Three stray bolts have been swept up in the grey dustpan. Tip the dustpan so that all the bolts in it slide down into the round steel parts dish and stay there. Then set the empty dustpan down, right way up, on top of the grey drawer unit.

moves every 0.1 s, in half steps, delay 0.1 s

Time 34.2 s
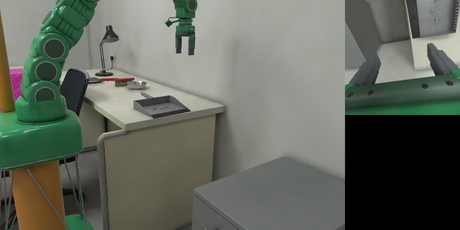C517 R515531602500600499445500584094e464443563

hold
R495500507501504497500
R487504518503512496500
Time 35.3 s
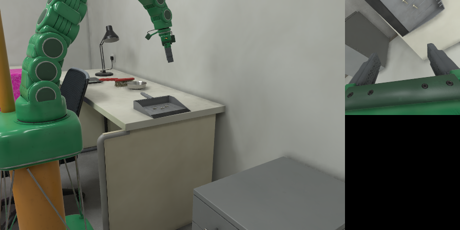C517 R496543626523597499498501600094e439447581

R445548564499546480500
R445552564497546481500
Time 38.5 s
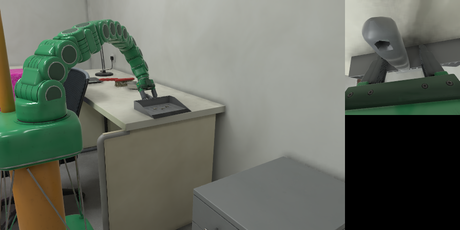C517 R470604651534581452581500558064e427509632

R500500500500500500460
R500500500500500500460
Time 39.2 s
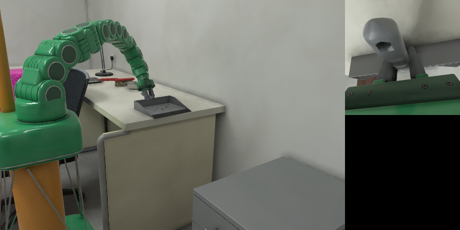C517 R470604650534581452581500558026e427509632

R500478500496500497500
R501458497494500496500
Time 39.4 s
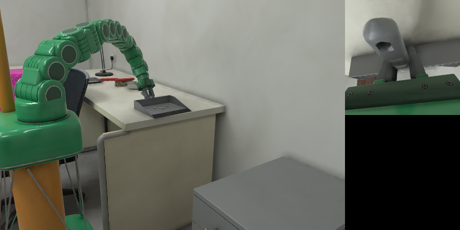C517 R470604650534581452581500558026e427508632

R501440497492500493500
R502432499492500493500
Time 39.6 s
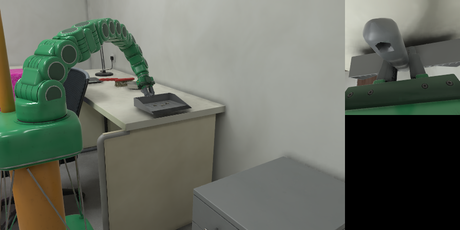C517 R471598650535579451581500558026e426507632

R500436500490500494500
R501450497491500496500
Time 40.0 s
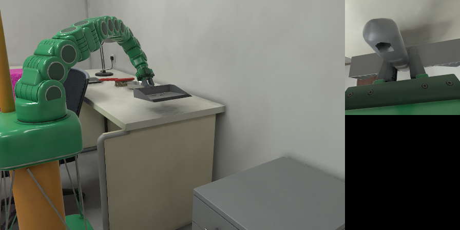C517 R471586650538575446581500558026e424502632

hold
R500498500498500496500
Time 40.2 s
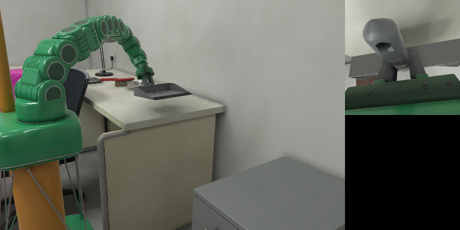C517 R471585650539575446581500559026e423501631

R500498500
hold
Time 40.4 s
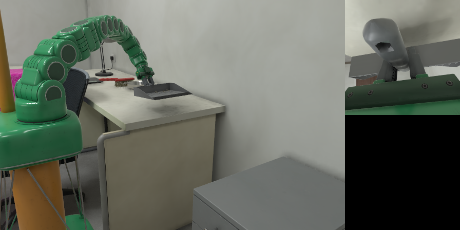C517 R471585650539575446581500559026e423501631

hold
hold
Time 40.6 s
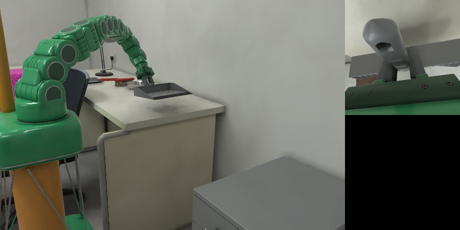C517 R471585650539575446581500559026e423501631

R498496505496494500500
R494492510496486500500
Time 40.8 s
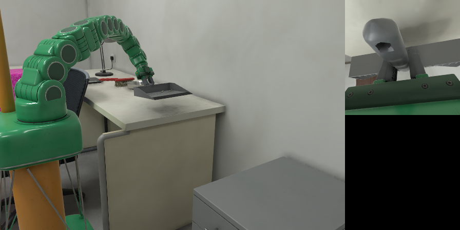C517 R471585650539574446581500559026e423501631

R490488516495476503500
R489486522491468505500
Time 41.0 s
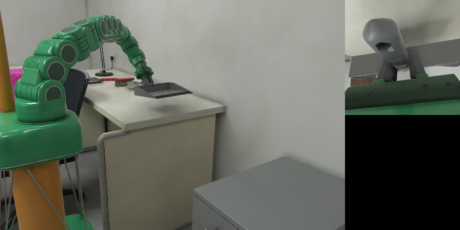C517 R470584651543574448576501565026e421501632

R485484528488460506500
R481484532485454505500
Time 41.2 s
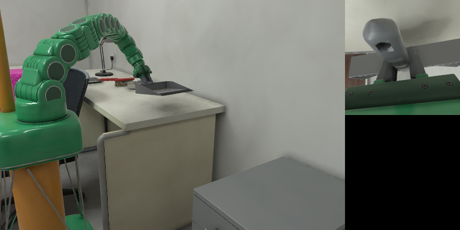C517 R469583654548574452567505574026e418499631

R479482533482452505500
R477482534480452506500
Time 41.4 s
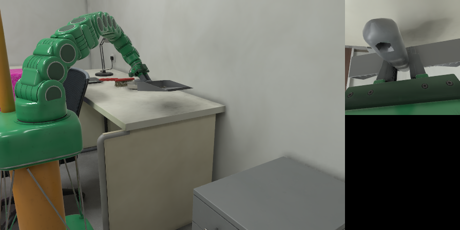C517 R466581658554572457552511585026e413498631

R479480533478454505500
R478480536477454503500
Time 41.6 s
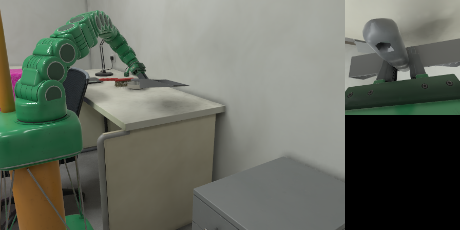C517 R464579661559571462535519592026e408497631

R478480536476456501500
R478480536473456500500
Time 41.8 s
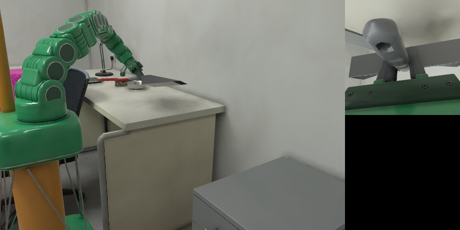C517 R462577665565569467518528594026e404497631

R476482537472456498500
R477482539473456496500
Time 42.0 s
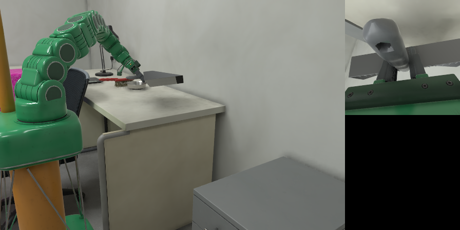C517 R459576669570566472502538593026e400498631

R476484537474458493500
R474484538473458491500
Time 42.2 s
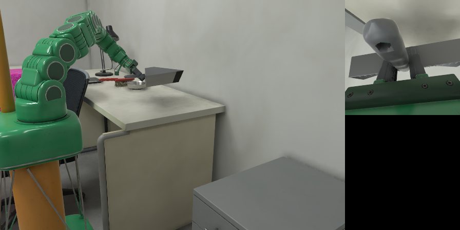C517 R457574674575562477487547587026e396499630

R475484540474456489500
R476484541475456486500
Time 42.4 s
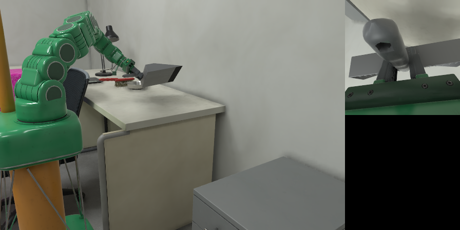C517 R454573678580558484475556579026e391500630

R473484545477456485500
R471484544477458485500
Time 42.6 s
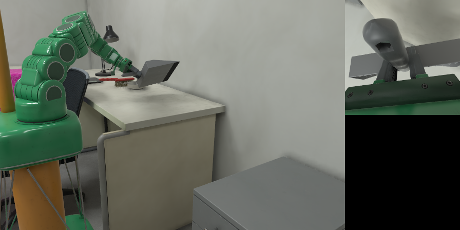C517 R451571683585553493465565568026e387501629

R469488545478456487500
R468492548478456489500
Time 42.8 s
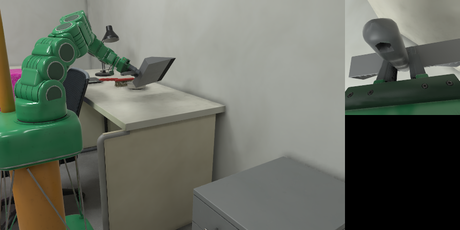C517 R448569688587549503458572555026e382502628

R466492549481456489500
R461494551486454494500
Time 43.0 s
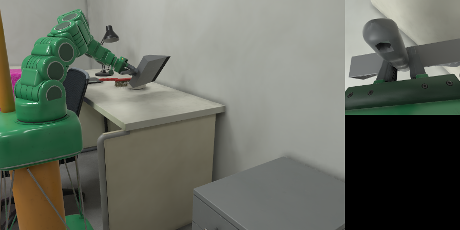C517 R444569693588546513453578541026e379502626

R464496548490458498500
R471498540496466500500
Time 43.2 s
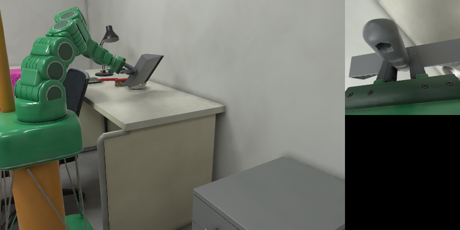C517 R440569698585546526448581528026e376501624

R477498530498476501500
R483500520500484500500
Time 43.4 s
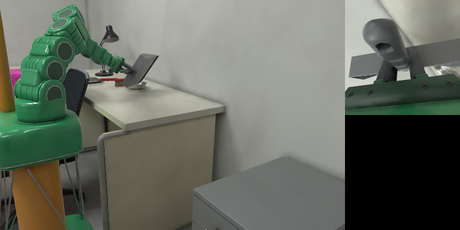C517 R437568703581547535445581519026e374499623

R492500511502492499500
R497500504
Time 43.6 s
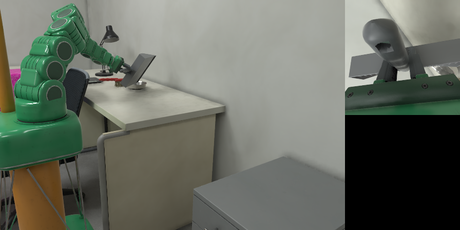C517 R435569704579547539444581516026e374499622

hold
R500498500503500501500
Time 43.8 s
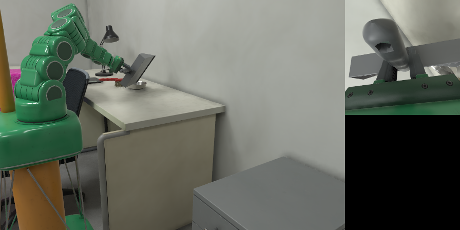C517 R435569704579547539444581516026e374499622

hold
R506492504500498500500
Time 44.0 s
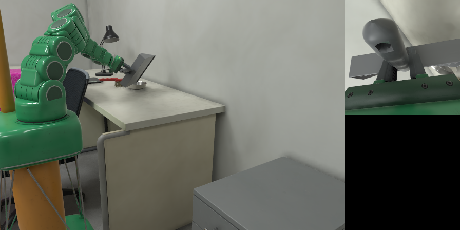C517 R435569705579548540443581516026e374499622

R513482507496494500500
R522470513490490503500
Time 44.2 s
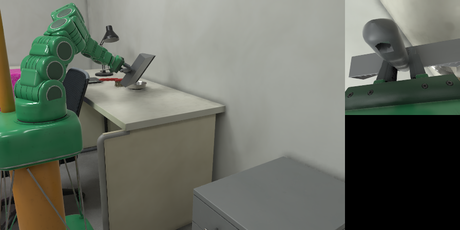C517 R436568705578548540443581514026e374498622

R531462520484486504500
R535458529479484504500
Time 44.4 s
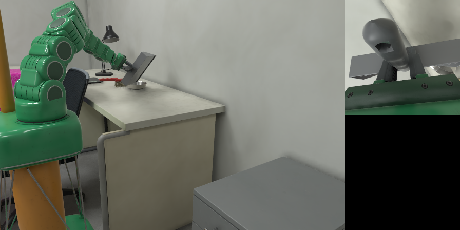C517 R439565707575552541441580507026e377495622

R535458534477484503500
R531462534480484501500
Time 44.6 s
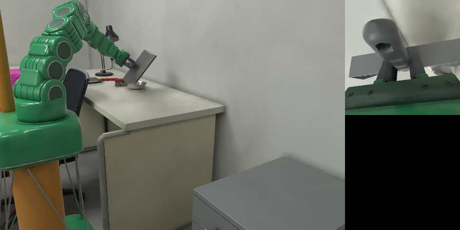C517 R442561710572557540439579495026e382489624

R526468534484486499500
R523474531484486499500
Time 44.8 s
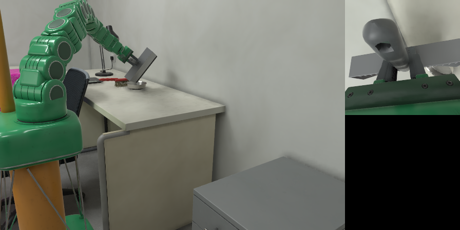C517 R446557714569561539439578485026e388486627

R523478531484488499500
R520474535486488498500
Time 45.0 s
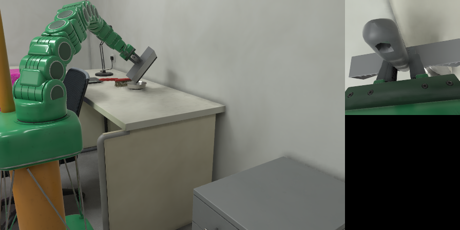C517 R448555717567564538439576477026e392486629

R520478535486488498500
R516480537486486498500
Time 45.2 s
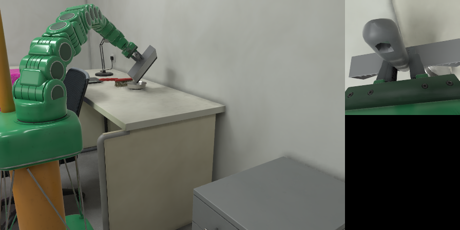C517 R450552721565567536441574469026e395487632

R516482537486488498500
R512482537487488497500e511542535
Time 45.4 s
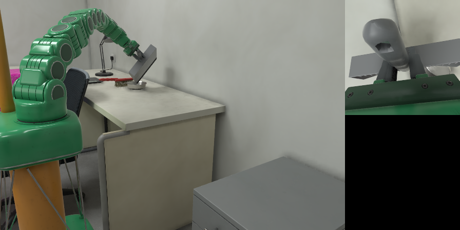C517 R452550725563569535442572461026e398489635

R510486533487490497500e504550534
R506486524492492497500e498550530
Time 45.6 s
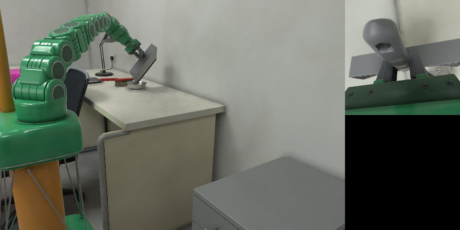C517 R453549729562571533444570455026e400494639

R506490517496494497500e496546522
Re495528512
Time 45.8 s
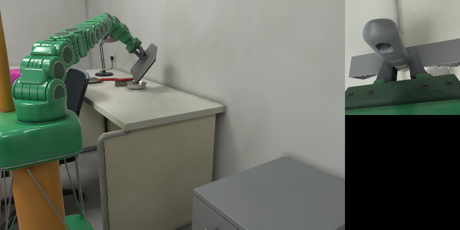C517 R454548731561572532446568451026e400500642

R501496502501500497500
hold
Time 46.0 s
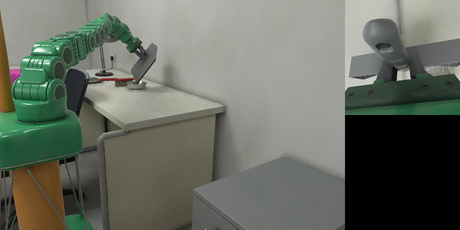C517 R454548732562572532446568450026e400504644

hold
hold
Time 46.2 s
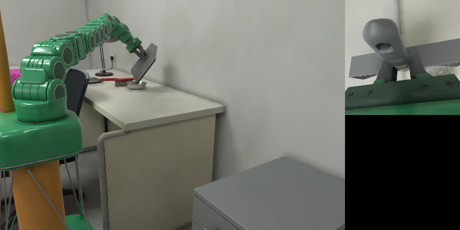C517 R454548732562572532447568450026e399504644

hold
hold
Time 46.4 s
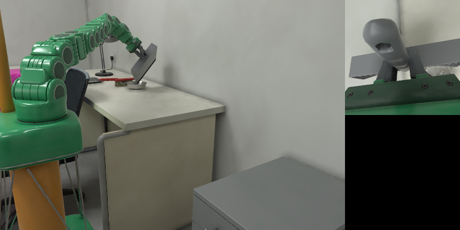C517 R454548732562572532447568450026e399504644

hold
R508494489503500501500
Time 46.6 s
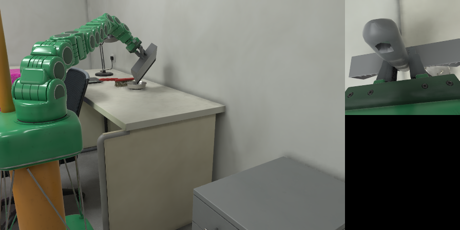C517 R454548731562572532446568450026e399504644

R516490474506502504500e521438471
R523484461507506505500e533424459
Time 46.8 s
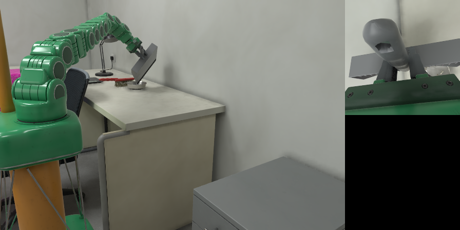C517 R455547730562572532446569451026e400501643

R528488450508508507500e534428451
R533488441509508509500e535432446
